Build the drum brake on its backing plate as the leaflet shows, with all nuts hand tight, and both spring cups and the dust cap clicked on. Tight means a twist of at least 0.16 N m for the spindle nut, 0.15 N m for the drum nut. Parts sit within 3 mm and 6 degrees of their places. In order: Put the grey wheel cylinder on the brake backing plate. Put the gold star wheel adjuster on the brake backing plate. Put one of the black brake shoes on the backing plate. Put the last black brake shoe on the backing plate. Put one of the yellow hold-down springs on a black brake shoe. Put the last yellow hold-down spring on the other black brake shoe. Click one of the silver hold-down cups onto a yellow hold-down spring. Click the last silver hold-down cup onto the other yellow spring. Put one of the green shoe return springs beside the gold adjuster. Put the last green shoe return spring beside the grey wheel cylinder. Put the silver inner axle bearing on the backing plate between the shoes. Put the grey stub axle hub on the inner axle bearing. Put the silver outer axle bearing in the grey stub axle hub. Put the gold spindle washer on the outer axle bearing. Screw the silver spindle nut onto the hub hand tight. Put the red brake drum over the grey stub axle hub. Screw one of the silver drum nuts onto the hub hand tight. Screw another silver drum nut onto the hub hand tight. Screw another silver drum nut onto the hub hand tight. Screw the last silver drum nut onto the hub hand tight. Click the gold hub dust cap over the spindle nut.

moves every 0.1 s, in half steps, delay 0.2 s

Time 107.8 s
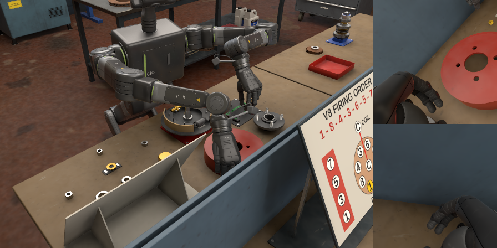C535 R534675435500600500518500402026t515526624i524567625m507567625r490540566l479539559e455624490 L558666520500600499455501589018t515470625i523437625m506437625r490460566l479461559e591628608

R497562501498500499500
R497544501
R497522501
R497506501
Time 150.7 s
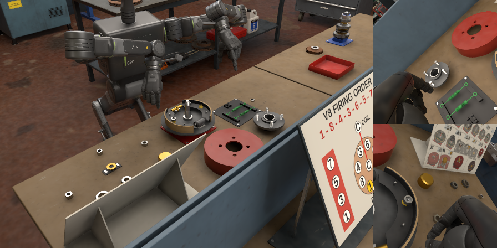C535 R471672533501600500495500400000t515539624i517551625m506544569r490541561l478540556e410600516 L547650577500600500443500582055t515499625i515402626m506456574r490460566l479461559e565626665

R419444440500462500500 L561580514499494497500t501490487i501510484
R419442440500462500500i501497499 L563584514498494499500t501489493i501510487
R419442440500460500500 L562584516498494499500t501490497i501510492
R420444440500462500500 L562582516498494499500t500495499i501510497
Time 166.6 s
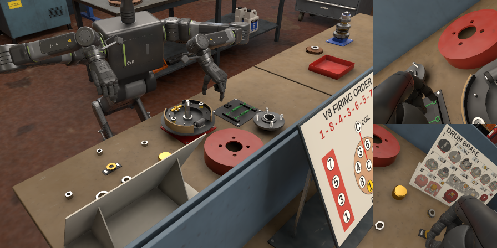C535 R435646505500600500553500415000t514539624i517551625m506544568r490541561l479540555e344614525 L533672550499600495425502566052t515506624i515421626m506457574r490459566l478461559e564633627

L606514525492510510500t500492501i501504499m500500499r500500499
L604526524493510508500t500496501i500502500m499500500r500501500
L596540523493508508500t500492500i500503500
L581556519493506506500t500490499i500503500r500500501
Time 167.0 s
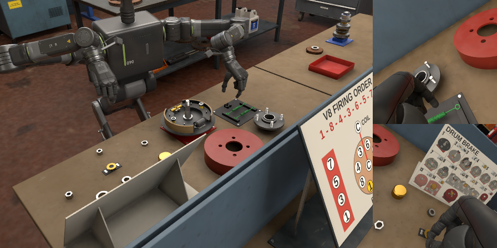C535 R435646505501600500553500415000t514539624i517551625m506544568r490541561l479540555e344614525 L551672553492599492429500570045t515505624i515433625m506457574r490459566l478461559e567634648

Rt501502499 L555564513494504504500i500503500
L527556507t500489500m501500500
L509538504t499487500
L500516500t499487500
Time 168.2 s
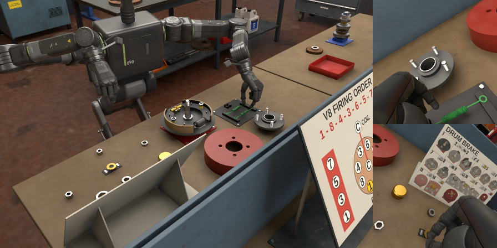C535 R435646505500600500553500415000t514539624i517551625m506544568r490541561l479540555e344614525 L568688557487598488433500574012t515474624i515436625m506457574r490460566l479461559e566640660

Lt500497500i500502500l501500500
Lt500496499i500503499m500500498r500500498l500500498
Lt499500500i500498500m500500501r499500500l500500501
L497500501t500501501m500500501r500500501l500500501
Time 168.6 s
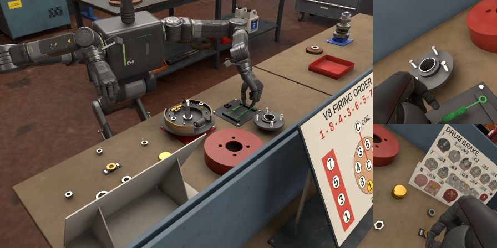C535 R435646505500600500553500415000t514539624i517551625m506544568r490541561l479540555e344614525 L568688557487598488432500574009t515471624i516438625m506456574r490460566l479461559e566640660

L497514501t500502501i499496501r500500501
L499530502502502501500
L500540500
L500534500
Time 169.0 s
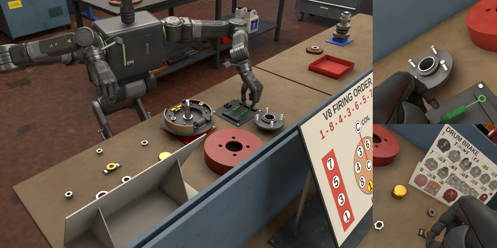C535 R435646505501600500553500415000t514539624i517551625m506544568r490541561l479540555e344614525 L568690557487598488433500574010t515471625i515435625m506456574r490460566l479461560e566641660

L499520502
L499506502
hold
hold
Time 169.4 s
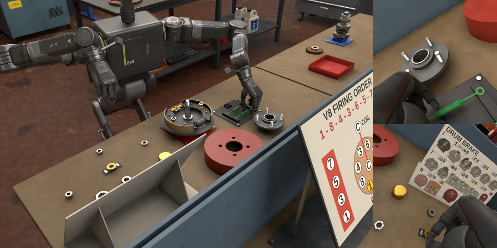C535 R435646505500600500553500415000t514539624i517551625m506544568r490541561l479540555e344614525 L568696557487598489433499574010t515471624i515435625m506456574r490460566l479461560e566643660

hold
Lt500496500i500503500
Lt500494500i501505500
Li501505500
Lt500495500i501505500
Rt501503499 Lt500495500i500505500
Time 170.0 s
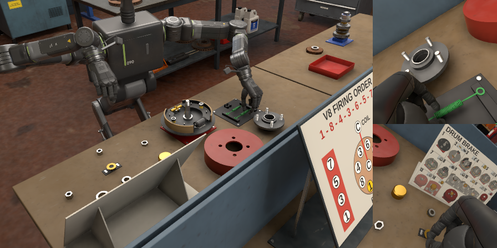C535 R435646505500600500553500415000t514539624i517551625m506544568r490541561l479540555e344614525 L568696557487598489433500574005t515467625i516439626m506456574r490460566l479461560e566643660

Lt500495500i500505500
Lt500496498i500504498m500500499
Lt501494497i501506497m500500497r500500497l500500497
L499500502
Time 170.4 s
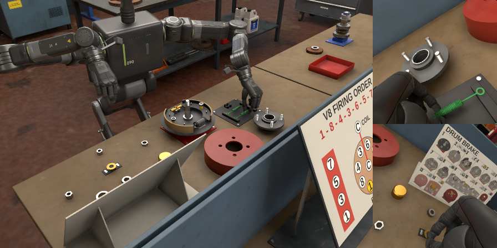C535 R435646505501600500553500415000t515539623i517551625m506544568r490541561l479540555e344614525 L568696557487598489433500574000t515464625i516441626m506456574r490460566l479461560e566643660

Lt500492498i501507498m500500497r500500497e501492503
Li501507499m500500497r500500497l501499498
hold
Lt501493498i501508498m500500497r500499498l501499498
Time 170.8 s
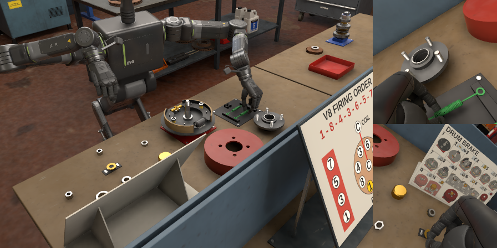C535 R435646505500600500553500415000t515539623i517551625m506544568r490541561l479540555e344614525 L568696557487598489433500574000t515464624i516442625m506456571r490460563l478461557e566643660

hold
L499492502
L499480502m500500498r500499498l500500499
L497460501
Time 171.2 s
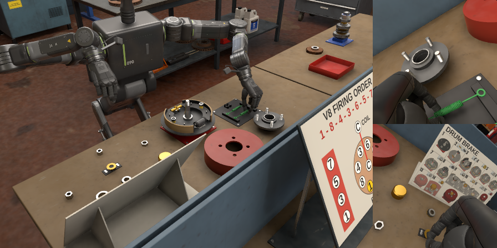C535 R435646505500600500553500415000t515539623i517551625m506544568r490541561l479540555e344614525 L568696557487598489433500574000t515464624i516442626m506456568r490459561l479460555e566642660

L496440500
L479426504
L454416512
L425424520
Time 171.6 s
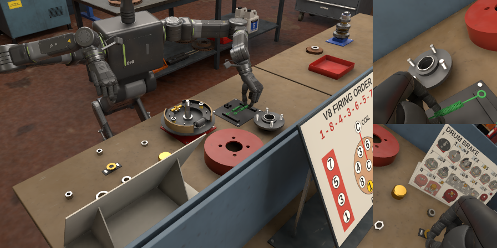C535 R435646505500600500553500415000t515539623i517551625m506544568r490541561l479540555e344614525 L568687557487598488433500574000t515464624i516442626m506455566r490459559l479460554e566640660

L404444524
L393462526
L388468526e503486477
L386472526e503484465
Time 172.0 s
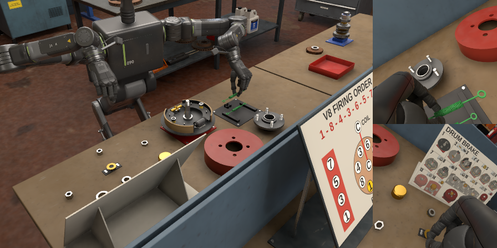C535 R435646505500600500553500415000t515539623i517551625m506544568r490541561l479540555e344614525 L552674560487598488433500574000t515464624i516442626m506455566r490459559l479460554e566637660

L385476523e502482447
L383480507e500482418
L386486484e494484386
L394496458e484488362
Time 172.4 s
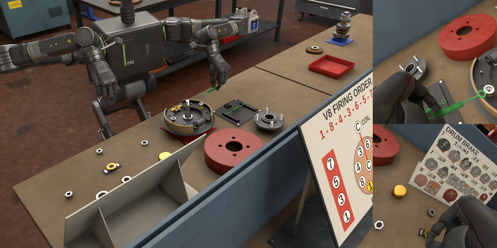C535 R435646505500600500553500415000t515539623i517551625m506544568r490541561l479540555e344614525 L530669565487598488433500574000t515464624i516442626m506455566r490459559l479460554e567634654

L404506438e473492358
L410514428
L418522426500500500500
L435530442
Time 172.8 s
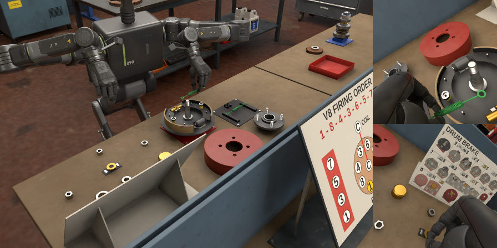C535 R435646505500600500553500415000t515539623i517551625m506544568r490541561l479540555e344614525 L510669556487598488433500574000t515464624i516442626m506455566r490459559l479460554e565631629

L458538464
L482532486
L496516499
hold
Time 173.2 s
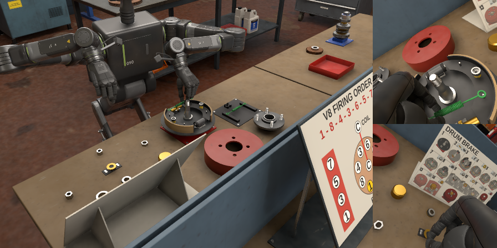C535 R435646505501600500553500415000t515539623i517551625m506544568r490541561l479540555e344614525 L498676545487599489433500574000t515464624i516442626m506455566r490459559l479460554e556634609

hold
hold
hold
hold
hold
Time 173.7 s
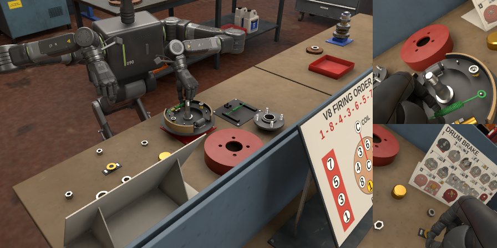C535 R435646505501600500553500415000t515539623i517551625m506544568r490541561l479540555e344614525 L498677545487598488433500574000t515464624i516442626m506455566r490459559l479460554e556636608

L502498505
hold
hold
hold
hold
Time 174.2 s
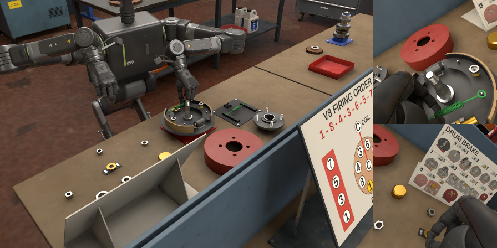C535 R435646505501600500553500415000t515539623i517551625m506544568r490541561l479540555e344614525 L498677545487598488433500574000t515464624i516442626m506455566r490459559l479460554e556636609

L501500503495494502500
L501504503490488504500
L501508503
L501508503497496503500
L501510503
L501510503
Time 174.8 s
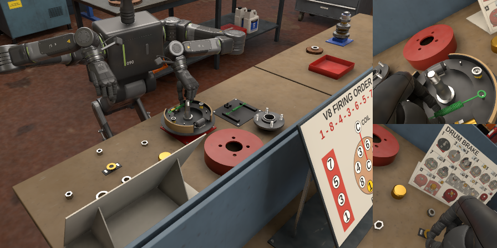C535 R435646505501600500553500415000t515539623i517551625m506544568r490541561l479540555e344614525 L498678545486598483429502571000t515464624i516442626m506455566r490459559l479460554e556637609

L501510503
L499510502e500500500
Rt500504499
hold
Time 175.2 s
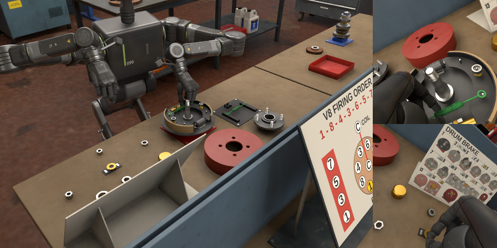C535 R435646505501600500553500415000t515539623i517551625m506544568r490541561l479540555e344614525 L498680545485597483429501570000t515464624i516442626m506455566r490459559l479460554e556639609

hold
Lt501496499i501504499
Lt500499500i500501500
Rt501503499 Lt500501500i500499500
Lt500502500i500499500
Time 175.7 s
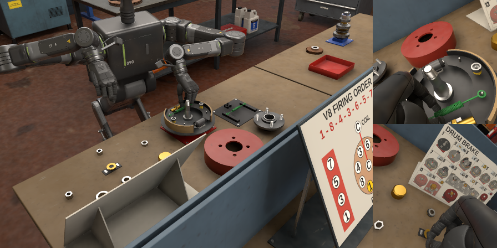C535 R435646505501600500553500415000t514539624i517551625m506544568r490541561l479540555e344614525 L498681545485597483429501570000t515464624i516442626m506455566r490459559l479460554e556639609

Lt500502500i500498500
Lt500502500i499497500
Lm500500501r500500501l500500501
hold
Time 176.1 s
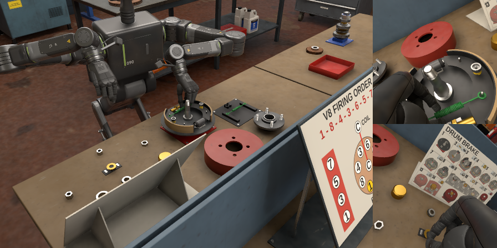C535 R435646505501600500553500415000t515539624i517551625m506544568r490541561l479540555e344614525 L498681545485597483429501570003t515466625i516441626m506455566r490459559l479460554e556639609

hold
hold
L500494504t500502500
L500486504
L501478503
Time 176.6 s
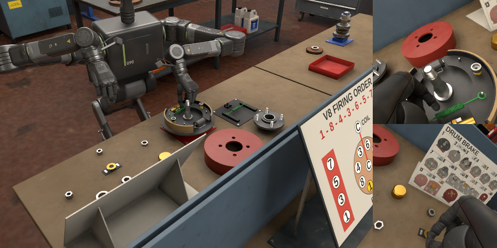C535 R435646505501600500553500415000t515539624i517551625m506544568r490541561l479540555e344614525 L498681545485597483429501570005t515467625i515438626m506455567r490459560l478460554e556639609

L501470503t501500500m500500502r500501502l500500501
L501472503m500501504r500500502l500500502
Li500501499r500500503
L499494502t500499500m500501504r500500503l500500502
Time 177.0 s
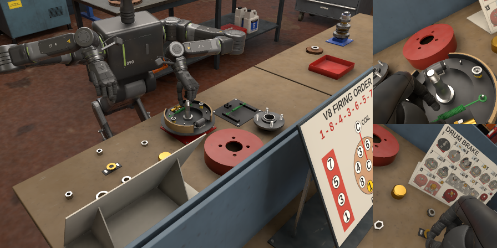C535 R435646505501600500553500415000t515539624i517551625m506544568r490541561l479540555e344614525 L498678545485597483429501570007t515469625i515438626m506455568r490459560l478460555e557637609

Lm500500502
Lm500500502r500500502l500500502
L503496503t500502500i500497500m500500502
L514486508498500499500t500504500i500496500r500501502
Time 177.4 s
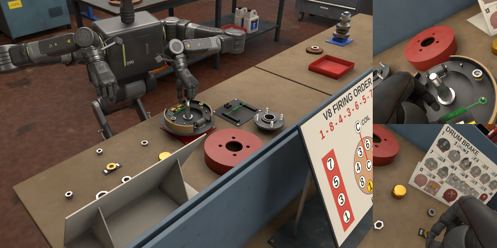C535 R435646505501600500553500415000t515539624i517551625m506544568r490541561l479540555e344614525 L498676545485597483429501570005t515468625i515439625m507457573r490459564l478460557e556636609

L533476515496502499500l501501501
L559472524494502498500
L584478532493502495500e539490595
L599482537491502494500e542494620
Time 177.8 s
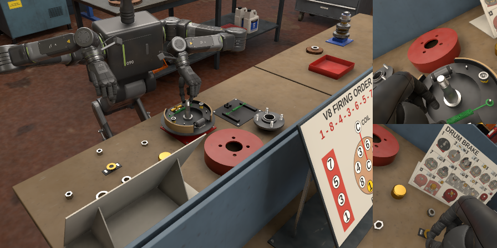C535 R435646505501600500553500415000t515539624i517551625m506544568r490541561l479540555e344614525 L502673546486597482430503571010t515471625i516436625m507457574r490460566l479460559e558635612

L603486539491502494500e536498631
L604492537491504496500
L604500537491504494500
L604510537491502494500
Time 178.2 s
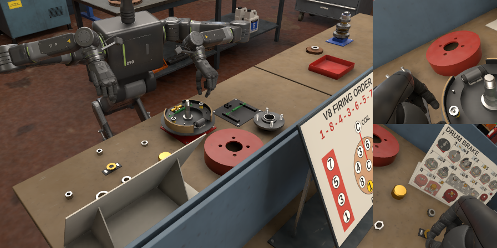C535 R435646505501600500553500415000t515539624i517551625m506544568r490541561l479540555e344614525 L522670553489597477431509572010t515471625i516435625m507457574r490460566l479461559e566634634

L604516537491502494500
L602524536491502494500
L599530537491502494500
L586544532493502495500
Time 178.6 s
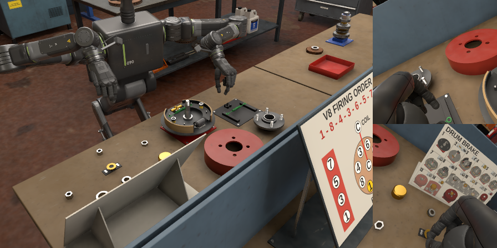C535 R435646505501600500553500415000t515539624i517551625m506544568r490541561l479540555e344614525 L542672560492596472433515572010t515471625i516435625m507457574r490460566l479461559e567636659

L571558526493502497500
L543560515
L521550506
L504530501
